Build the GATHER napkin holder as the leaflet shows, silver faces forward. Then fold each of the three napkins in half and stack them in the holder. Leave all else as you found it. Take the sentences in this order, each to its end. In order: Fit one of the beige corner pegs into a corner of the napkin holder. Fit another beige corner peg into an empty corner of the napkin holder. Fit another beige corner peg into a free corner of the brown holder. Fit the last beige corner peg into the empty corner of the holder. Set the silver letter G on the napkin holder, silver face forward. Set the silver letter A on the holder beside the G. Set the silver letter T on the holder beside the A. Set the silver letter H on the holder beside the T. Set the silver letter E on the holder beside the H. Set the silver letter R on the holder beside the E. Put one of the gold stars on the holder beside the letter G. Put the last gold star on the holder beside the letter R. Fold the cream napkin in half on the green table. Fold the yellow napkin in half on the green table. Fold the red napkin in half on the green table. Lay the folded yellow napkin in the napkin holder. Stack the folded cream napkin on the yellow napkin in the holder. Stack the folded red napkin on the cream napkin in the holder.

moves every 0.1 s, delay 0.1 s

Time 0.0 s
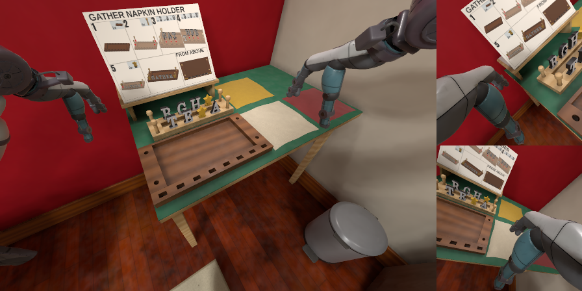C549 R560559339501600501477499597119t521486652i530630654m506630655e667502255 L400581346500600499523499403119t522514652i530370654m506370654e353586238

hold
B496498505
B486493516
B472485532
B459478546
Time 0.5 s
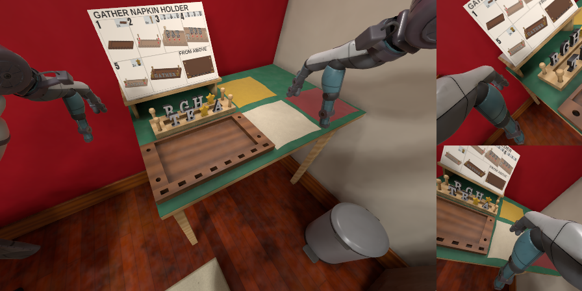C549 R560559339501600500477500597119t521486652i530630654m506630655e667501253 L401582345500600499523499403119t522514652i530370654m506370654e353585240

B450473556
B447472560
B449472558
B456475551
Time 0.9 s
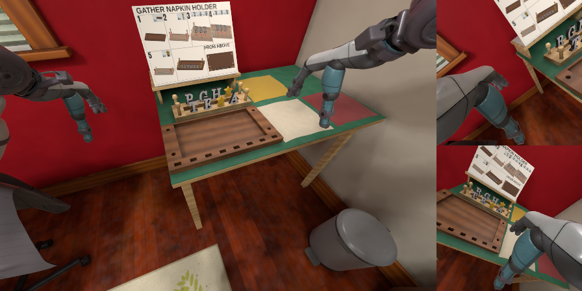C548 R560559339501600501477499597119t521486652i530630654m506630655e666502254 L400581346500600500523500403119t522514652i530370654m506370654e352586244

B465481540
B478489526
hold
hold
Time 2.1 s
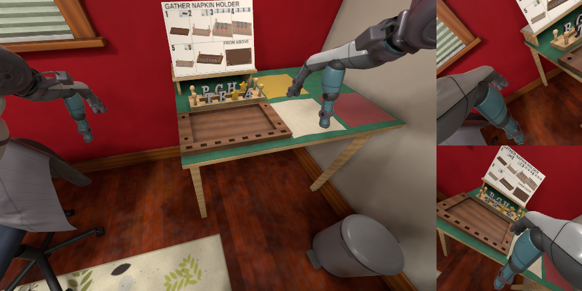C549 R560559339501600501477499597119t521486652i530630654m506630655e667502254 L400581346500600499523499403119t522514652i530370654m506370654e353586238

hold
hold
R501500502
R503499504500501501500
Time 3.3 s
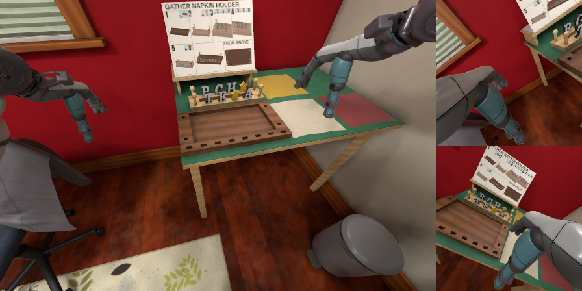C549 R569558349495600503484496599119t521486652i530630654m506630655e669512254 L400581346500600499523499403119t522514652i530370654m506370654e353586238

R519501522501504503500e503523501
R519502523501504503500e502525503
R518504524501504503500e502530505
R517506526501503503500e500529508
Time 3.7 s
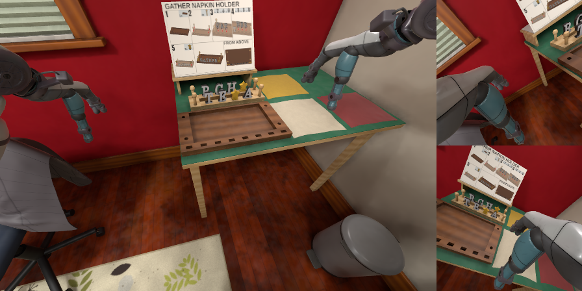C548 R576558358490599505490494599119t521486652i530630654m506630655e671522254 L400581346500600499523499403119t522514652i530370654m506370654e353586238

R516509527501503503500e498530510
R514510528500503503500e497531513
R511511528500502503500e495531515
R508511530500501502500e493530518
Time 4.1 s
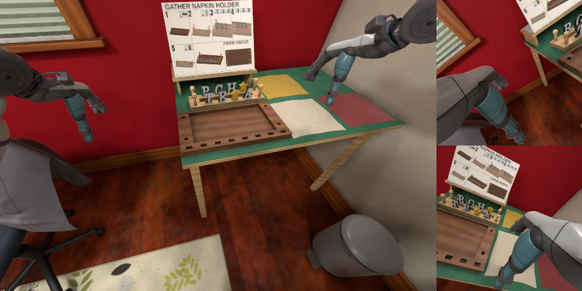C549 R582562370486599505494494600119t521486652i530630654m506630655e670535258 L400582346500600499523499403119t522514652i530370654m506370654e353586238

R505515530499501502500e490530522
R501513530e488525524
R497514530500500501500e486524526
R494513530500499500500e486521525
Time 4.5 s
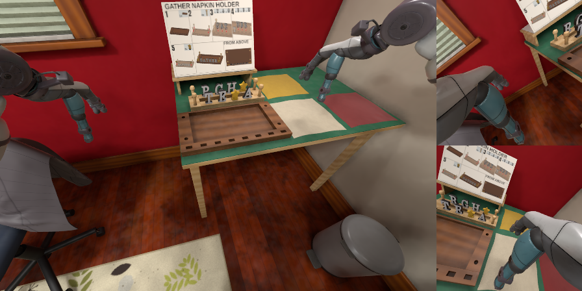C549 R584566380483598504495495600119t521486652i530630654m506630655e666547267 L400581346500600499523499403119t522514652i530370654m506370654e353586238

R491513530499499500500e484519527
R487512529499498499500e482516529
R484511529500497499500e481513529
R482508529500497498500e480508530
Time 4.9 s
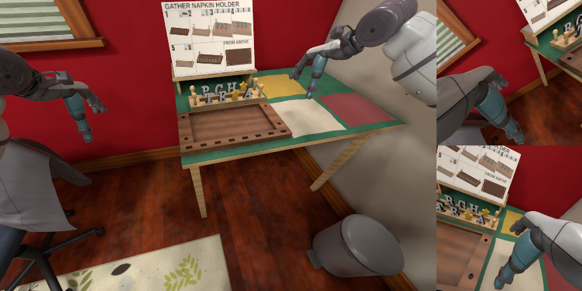C549 R580572394483598501492497600119t521486652i530630654m506630655e659555279 L400581346500600499523499403119t522514652i530370654m506370654e353586238

R481506528500497498500e479506530
R480505526500497497500e478506529
R479504524500497497500e478503528
R478502523500497496500e479498527
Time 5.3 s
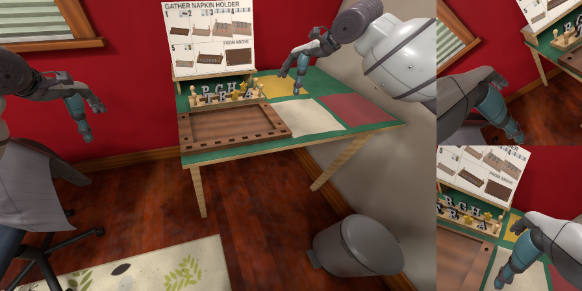C549 R572575405486599499488499599119t521486652i530630654m506630655e650558291 L400581346500600499523499403119t522514652i530370654m506370654e353586238

R478500522501497496500e480496525
R478498520501497496500e480495523
R480497518501497496500e481495521
R482496516501497496500e483493519
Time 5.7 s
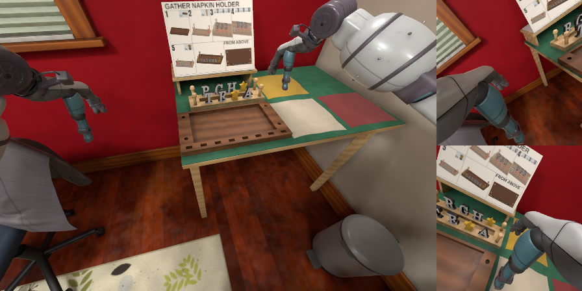C549 R564575413490600499484500599119t521486652i530630654m506630655e641557302 L400581346500600499523499403119t522514652i530370654m506370654e353586238

R483496514501497496500e484494517
R484495512501497497500e485493515
R487496511501498497500e487493513
R489496509501499497500e490493510
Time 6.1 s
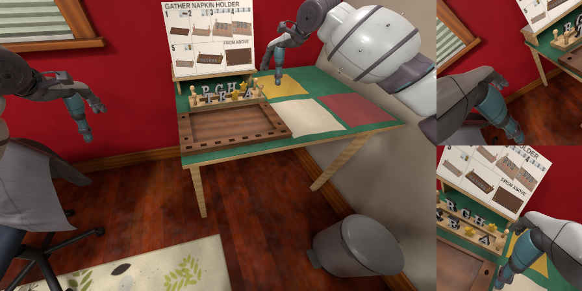C549 R558573420496600499479500598119t521486652i530630654m506630655e634554310 L400581346500600499523499403119t522514652i530370654m506370654e353586238

R491497507501499497500
R493496505
R496498503501499499500
R499499502
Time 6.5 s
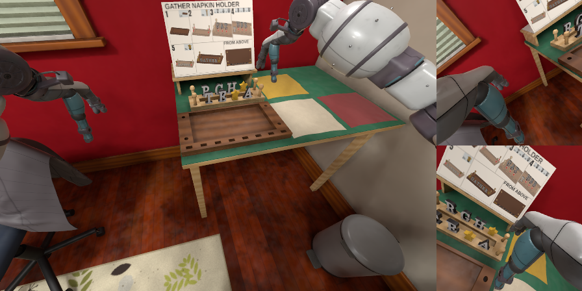C549 R554572423500600500478500598119t521486652i530630654m506630655e630552314 L400581346500600499523499403119t522514652i530370654m506370654e353586238

hold
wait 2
R500501501t500502501i500498501m500497500
Rt500506501i500494501m500494500
R499503502t500509501i500491501m500491500
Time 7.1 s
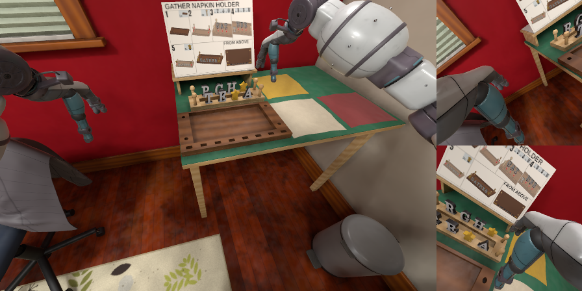C549 R553572423500600500477500597119t521487652i530629654m506630654e629552314 L400581346500600499523499403119t522514652i530370654m506370654e353586238

R499503502t500510501i500491500m500490500
R499504503t500510500i500491500m500490500
R500504503t500510500i500491500m500489500
R499505504t500510500i500490500m500489500
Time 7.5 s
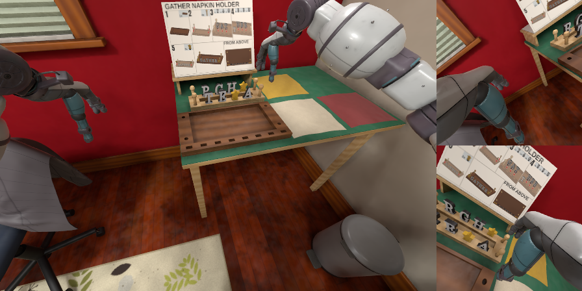C549 R553573425500600500477500597094t522501653i530615655m506616654e629553314 L400581346500600499523499403119t522514652i530370654m506370654e353586238

R499505504t500510500i500489500m500489500
R499506504t500511500i500489500m500490500
R500506504t500510500i500490500m500490500
R500506504t500509500i500490500m500489500
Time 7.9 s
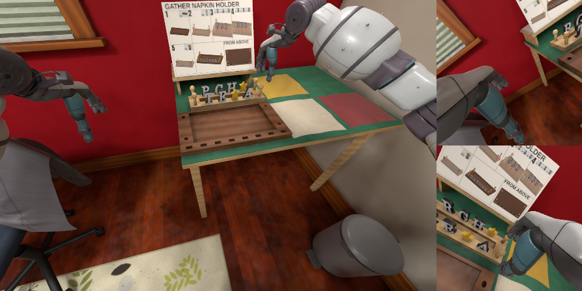C549 R553575426500600500477500597070t522512653i530602655m506603654e628553315 L400581346500600499523499403119t522514652i530370654m506370654e353586238

R500506505t500509500i500490500m500489500
R500507504t500509500i500495500m500495500
R500508504t500502500i500495500m500496500
R500508504t500503500
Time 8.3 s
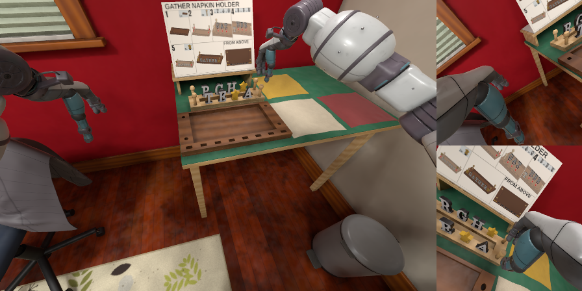C549 R553578428500600500477500597045t522525653i530591655m506591655e627555315 L400581346500600499523499403119t522514652i530370654m506370654e353586238

R499508503i500497500
R499508503t500509498i500494498m500497499e499499501
R499508502t500502500i500501500m500499500
R500508502t500499500i500502500
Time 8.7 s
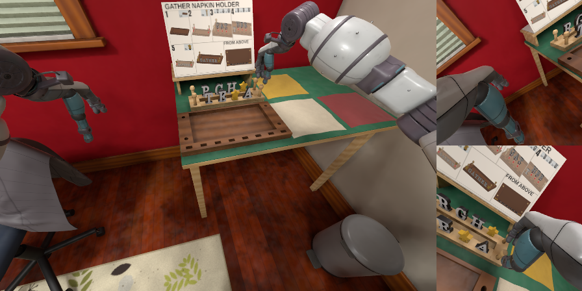C549 R553582429500600500477500597036t522530653i530585654m506587654e626556316 L400581346500600499523499403119t522514652i530370654m506370654e353586238

R500509501m500501501
R500508501m500501500
R500508500
R500508500
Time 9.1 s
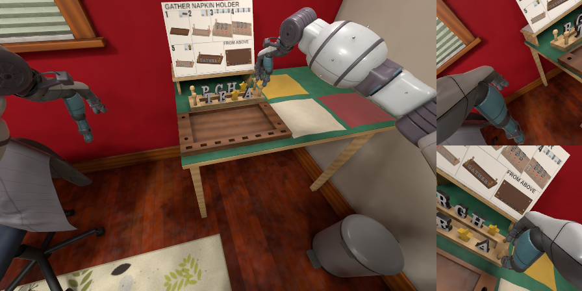C549 R553585430500600500477500597040t521528653i530588654m506588655e626557315 L400581346500600499523499403119t522514652i530370654m506370654e353586238

R500508500499500500500
R500507500
R500506500
R500506500
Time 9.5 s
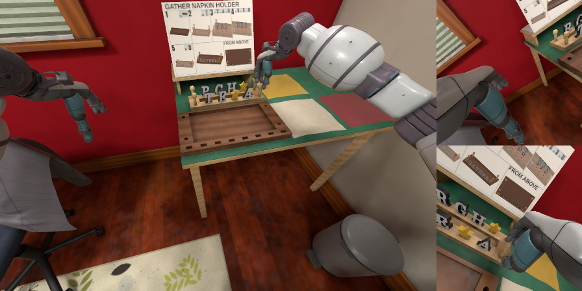C549 R553588430500600499477501597040t521528653i530588654m506588654e626558315 L400581346500600499523499403119t522514652i530370654m506370654e353586238

R500505500
R500505500
R500504500
R500504500
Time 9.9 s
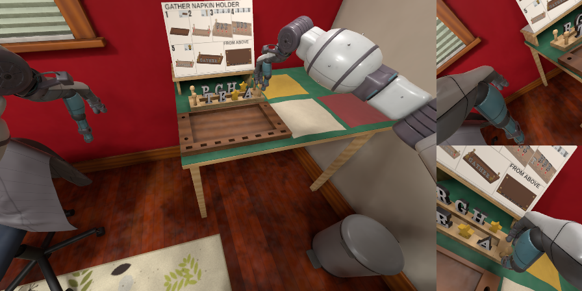C549 R553590430500600499477501597040t521528653i530588654m506588654e626559315 L400581346500600499523499403119t522514652i530370654m506370654e353586238

R500503500
hold
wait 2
R500501500t500503500i500497500m500497500
R500502500t500505500i500496500m500495500
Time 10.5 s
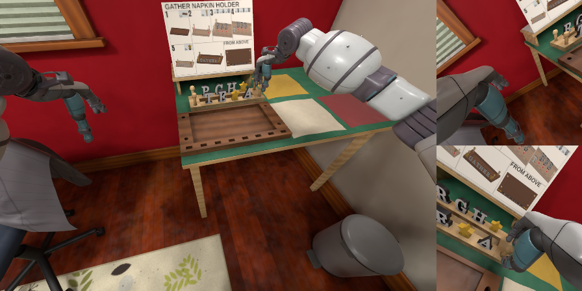C549 R553591430500600499477500597040t521528653i530588654m506588654e626559315 L400581346500600499523499403119t522514652i530370654m506370654e353586238

R500503500i500496500m500495500
R500503500t500504500i500496500m500495500
Rt500503500i500496500m500495500
Rt500503500i500496500m500495500
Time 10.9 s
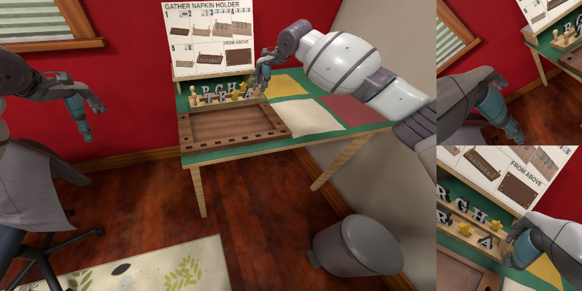C549 R553592430500600499477501597030t522533653i530583654m506583654e626560315 L400581346500600499523499403119t522514652i530370654m506370654e353586238

Rt500504500i500496500m500495500
Rt500504500i500496500m500495500
Rt500504500i500496500m500495500
Rt499504500i500496500m500495500
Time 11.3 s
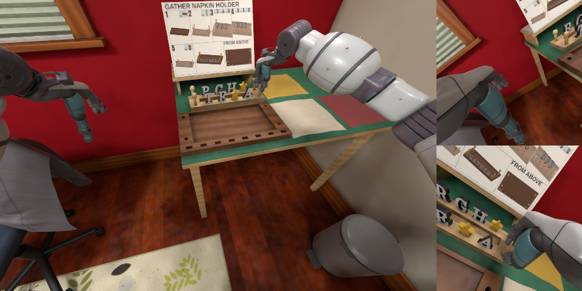C549 R553592430500600499477500597021t522536653i530578654m506577654e626560315 L400581346500600499523499403119t522514652i530370654m506370654e353586238

Rt499499500i500496500m500501500
Ri500495500m500501499
Rt500502499i501500500m500498499
Rt501512497i500496498m500494498
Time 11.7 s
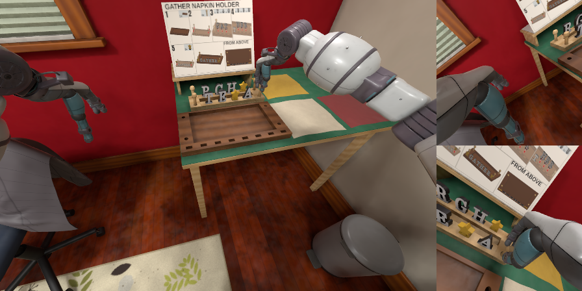C549 R553592430500600500477500597018t521537654i530574655m506575655e626560315 L400581346500600499523499403119t522514652i530370654m506370654e353586238

Rt502519495i500493497m500493498
Ri499491497m500493498
hold
Rm501492497
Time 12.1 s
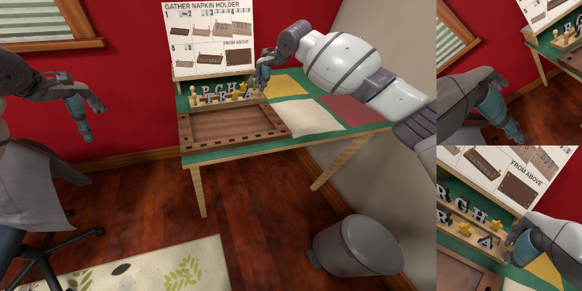C549 R553592430500600499477500597013t522540653i530572654m505575655e626560315 L400581346500600499523499403119t522514652i530370654m506370654e353586238

R500499500i500491497
R500495500
R500490500
R499485500
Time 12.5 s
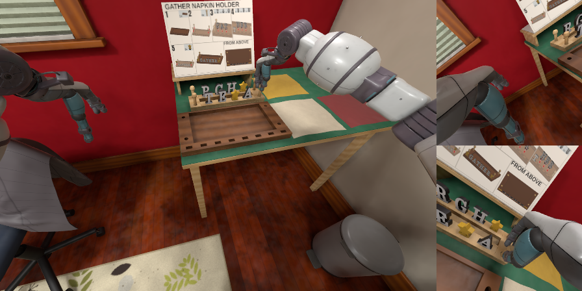C549 R553592430500600499477500597013t522540653i530572654m506574655e626559315 L400581346500600499523499403119t522514652i530370654m506370654e353586238

R499482499
R500480497
R502479494e505489499
R503483486
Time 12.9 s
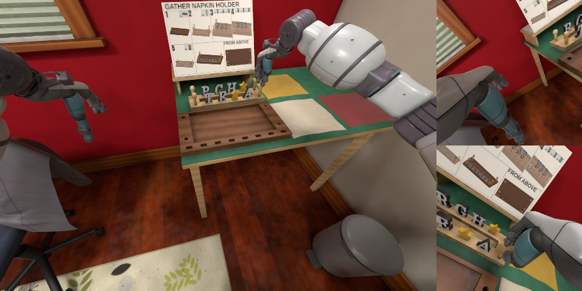C549 R553586430500600500477500597013t522540653i530572654m506574655e626557315 L400581346500600499523499403119t522514652i530370654m506370654e353586238

R505490478
R507495472
R507498470t500518495i499491497m501491496
R507500468t501520494i499489496m501490496
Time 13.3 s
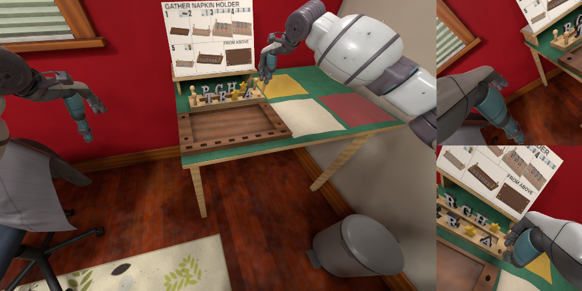C549 R554580423500600500477500597013t522540653i530572654m506574655e632555311 L400581346500600499523499403119t522514652i530370654m506370654e353586238

R508501467t501522493i499488495m501489495
R508500466e523495478
R508500465t501521493e522494478
R507500465e521493478
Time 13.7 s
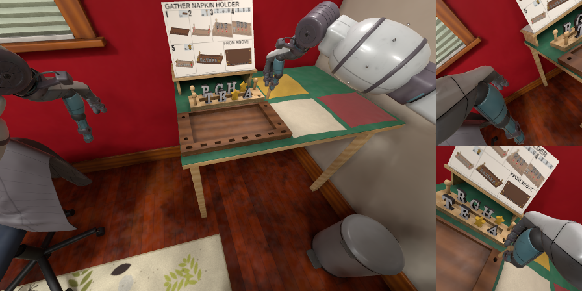C549 R557580408500600500477500597012t522541653i530571654m506574655e641554303 L400581346500600499523499403119t522514652i530370654m506370654e353586238

R507501466e520493478
R507500468
R507500469
R507500470
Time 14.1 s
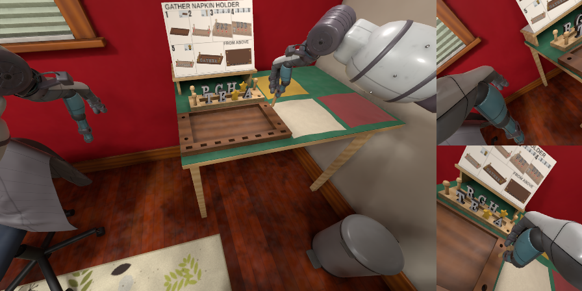C549 R560580395500600500477500597012t522541653i530571654m506574655e650551293 L400581346500600499523499403119t522514652i530370654m506370654e353586238

R506500471
R506500474t500519494i499490497
R505501477t500517495i499492498m500490496
R505503480t500515495
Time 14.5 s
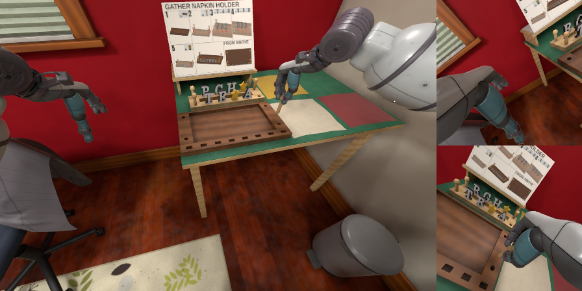C548 R563580382500600500477500597012t522541653i530571654m506574655e656548285 L400581346500600499523499403119t522514652i530370654m506370654e353586238

R503506485i500492497
R502510491
R501511497t500516495m501491496
R500507500
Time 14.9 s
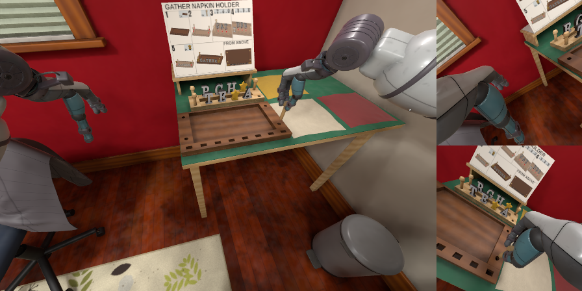C548 R564581375500600500477500597012t522540653i530571654m505574655e660547280 L400581346500600499523499403119t522514652i530370654m506370654e353586238

hold
hold
hold
R500501500t500517495i499492497m501490495
R500502500501499499500t500518495
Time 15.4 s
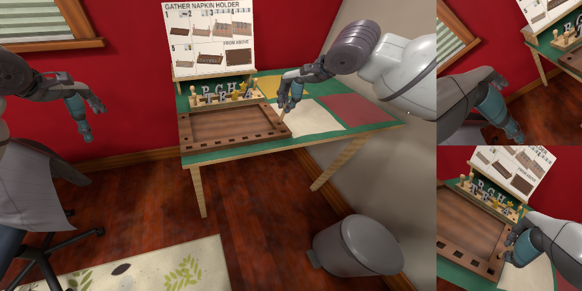C549 R564584375500600500477500597012t522540653i530571654m505574655e660547279 L400581346500600499523499403119t522514652i530370654m506370654e353586238

R499503500501500498500t500518494
R499504500502500498500t500519494
R498505500502500498500i500491497
R499506499502500498500
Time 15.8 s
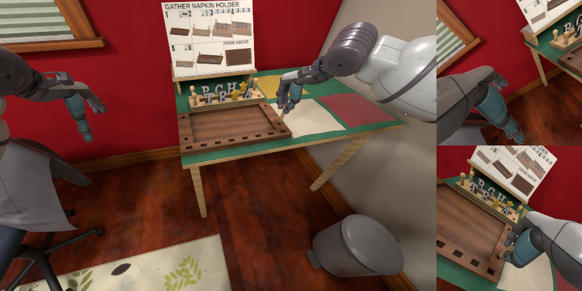C549 R564585375502600501477499597012t522540653i530571654m505574655e660547280 L400581346500600499523499403119t522514652i530370654m506370654e353586238

R499505499501500498500m502489495
R500504500t500520494
R500503500i499491496
R500504500t500521493
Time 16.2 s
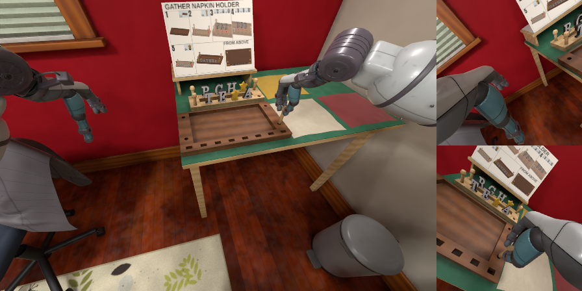C549 R564587375504600503477498597012t522540653i531570654m506574655e660548280 L400581346500600499523499403119t522514652i530370654m506370654e353586238

R500503500
R500503500
R500503500
R500503500
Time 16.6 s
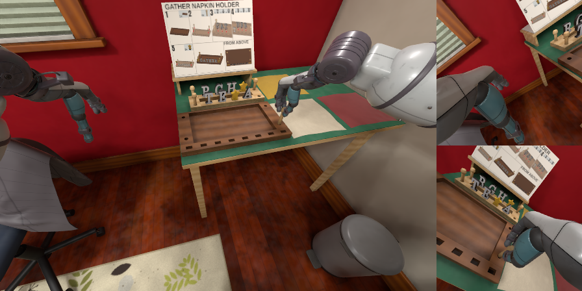C549 R564588375504600503477498597012t522541653i531571653m506574655e660548280 L400581346500600499523499403119t522514652i530370654m506370654e353586238

R500502500m501487494
R500503500
R500503500
R500503500
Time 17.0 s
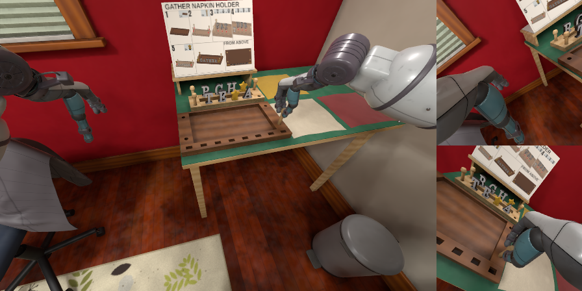C549 R564589375504600503477498597011t522541653i531571653m506574655e660549280 L400581346500600499523499403119t522514652i530370654m506370654e353586238

R500503500
R500503500
R500503500
R500503500
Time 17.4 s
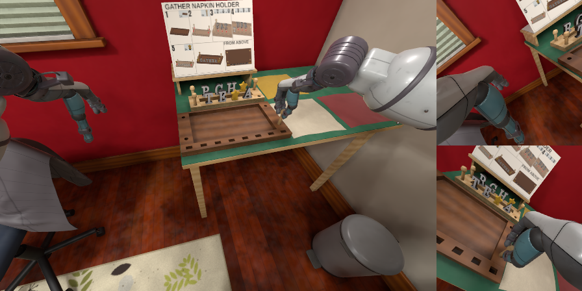C549 R564591375504600503477498597011t522541653i531571653m506574655e660549280 L400581346500600499523499403119t522514652i530370654m506370654e353586238

R500503500
hold
hold
hold
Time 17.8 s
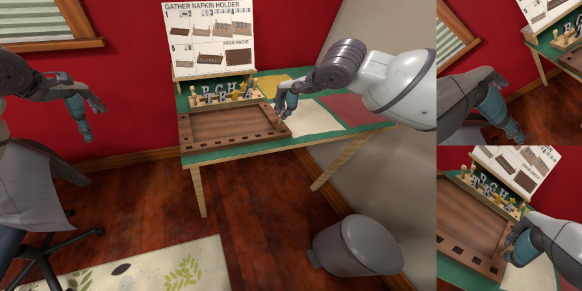C549 R564592375504600503477498597011t522541653i531571653m506574655e660549279 L400581346500600499523499403119t522514652i530370654m506370654e353586238

R500501500
R500504500
R500507500
R500507500
R500508500
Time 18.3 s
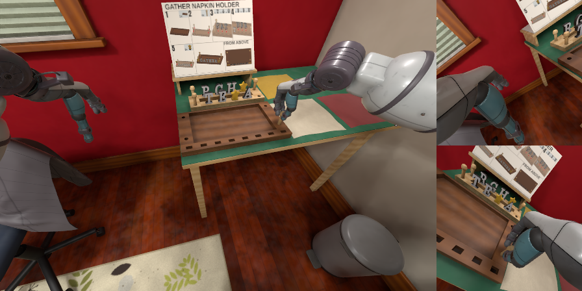C548 R564593375504600503477498597011t522541653i531570653m506574654e660550279 L400581346500600499523499403119t522514652i530370654m506370654e353586238

hold
hold
hold
hold
hold
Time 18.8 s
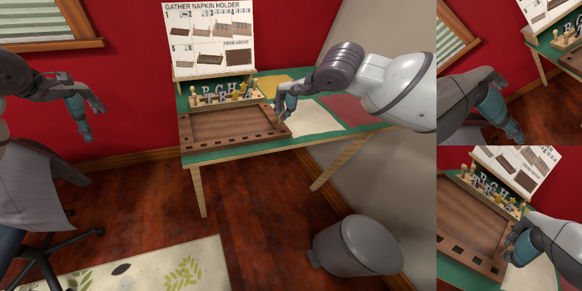C548 R564593375505600504477498597011t522541653i531570653m506574654e660550280 L400581346500600499523499403119t522514652i530370654m506370654e353586238

R500508500
hold
hold
Ri499493498m500487494
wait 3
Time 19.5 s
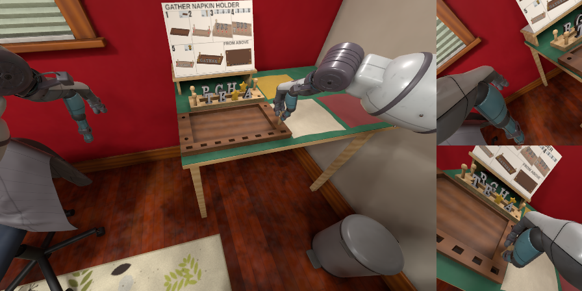C548 R564593375505600504477498597011t522541653i530570653m505573654e660550280 L400581346500600499523499403119t522514652i530370654m506370654e353586238

hold
R501506500
hold
hold
hold
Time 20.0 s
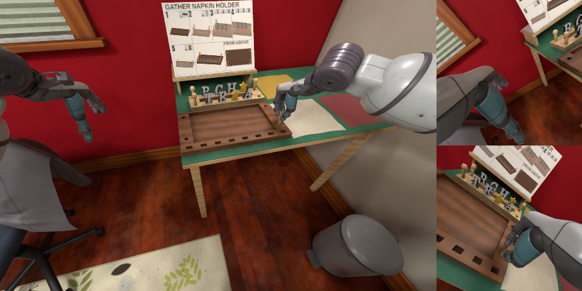C548 R564593375505600503477498597010t522541653i530570653m505573654e660550279 L400581346500600499523499403119t522514652i530370654m506370654e353586238

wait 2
R501504500
R501503500
R500503500
R500502500t498521493m502487494
R500501500
hold
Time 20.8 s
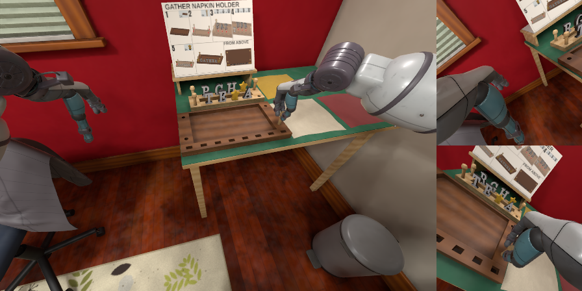C548 R564593375505600503477498597010t522541653i530570653m505573654e660550279 L400581346500600499523499403119t522514652i530370654m506370654e353586238

R500500500
hold
hold
hold
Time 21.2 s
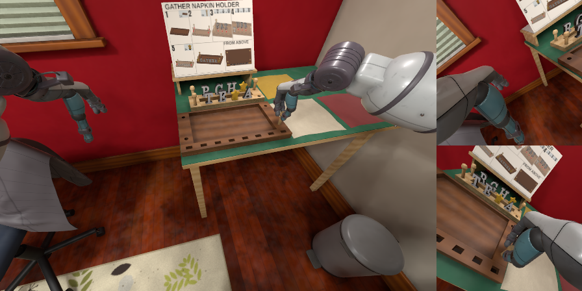C549 R564593375504600503477498597011t522541653i530570653m505574654e660550279 L400581346500600499523499403119t522514652i530370654m506370654e353586238

hold
hold
hold
hold
R500499500
hold
R500499500
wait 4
Rt499511497i499496499m501493497
Rt500499500i500499500m500499500
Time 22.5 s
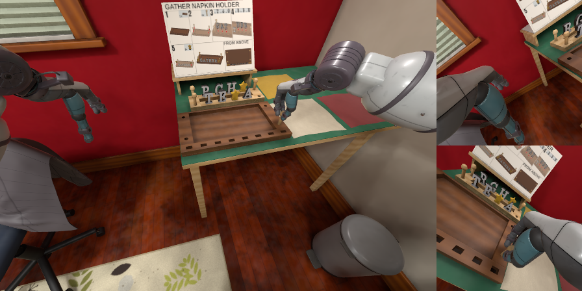C549 R564593375504600503477498597011t522541653i530570653m505574654e660550279 L400581346500600499523499403119t522514652i530370654m506370654e353586238

Ri500501500m500501500
hold
Rt500500499i500502500
Rm500501500
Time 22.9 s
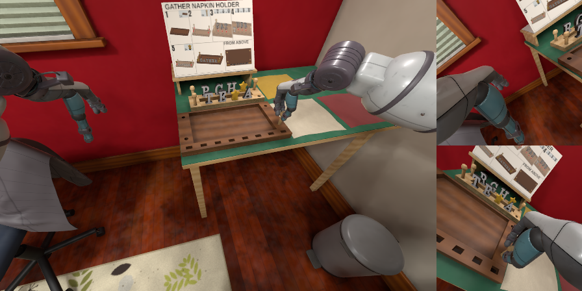C549 R564593375504600503477498597015t522539653i530571654m505576654e660550279 L400581346500600499523499403119t522514652i530370654m506370654e353586238

Rt500496500i500506500m500505500
Rt500494500i500510500m500507499
Ri500509501m501505500
Rt500499501
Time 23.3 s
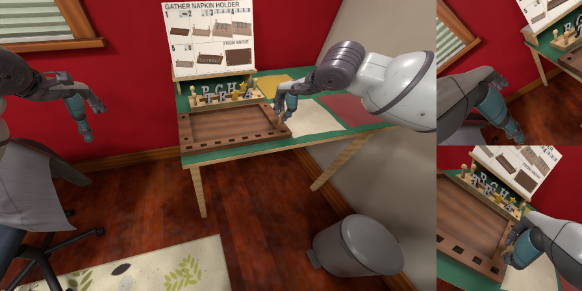C549 R564593375504600503477498597024t522535653i530577654m505580654e660550279 L400581346500600499523499403119t522514652i530370654m506370654e353586238

hold
hold
R500499500
R501498500499500501500
